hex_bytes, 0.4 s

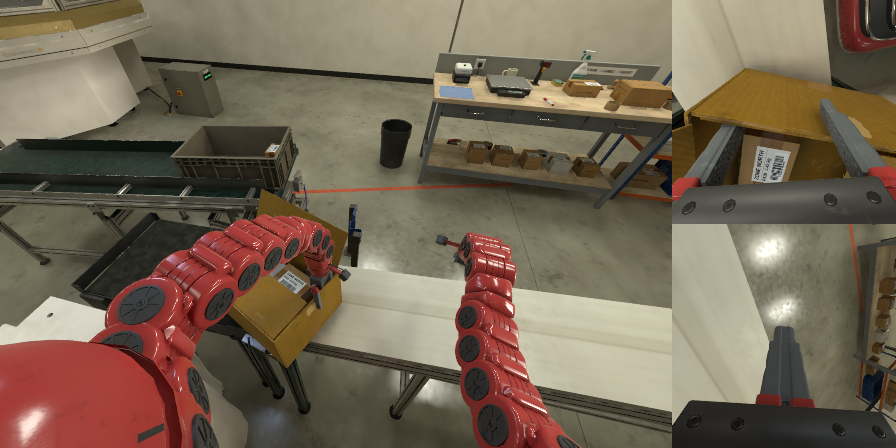R 396 701 556, 19 82 55, 46 -56 68, 0. L -38 797 471, 6 100 -1, -36 1 -93, 80. Camera 954, 0 71 71, 100 0 0

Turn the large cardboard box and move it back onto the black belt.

801800800800800800FFF5EC99F80E803802A4C000
